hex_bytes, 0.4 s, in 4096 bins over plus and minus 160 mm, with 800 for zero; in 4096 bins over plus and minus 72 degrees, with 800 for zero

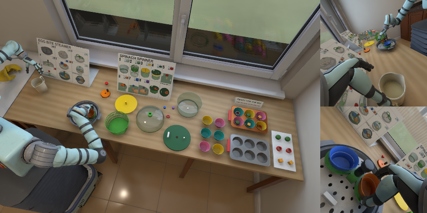R -455 1293 705, 2 100 1, 19 -1 98, 58, tips 13 5 104, 18 76 106, 3 75 105. L -871 1191 979, -2 91 -42, -100 0 5, 81, tips 13 10 103, 17 -88 105, 3 -89 106. Base. Camera 1354, 3 86 51, 100 -3 0

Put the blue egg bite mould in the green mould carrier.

7FB7FB82F80080080078B800800800800800800800800800800800800800800800000800800800800800800800800800800800800
